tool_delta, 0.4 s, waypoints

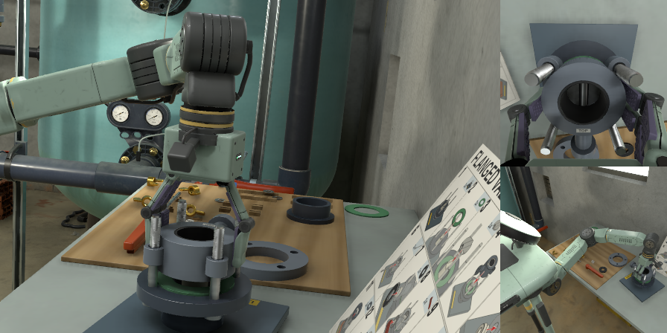R -41 269 783, 0 100 0, -96 0 29, 92. Base. Camera 376, 2 20 98, 100 -8 0

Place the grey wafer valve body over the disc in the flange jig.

R500500513500500500492
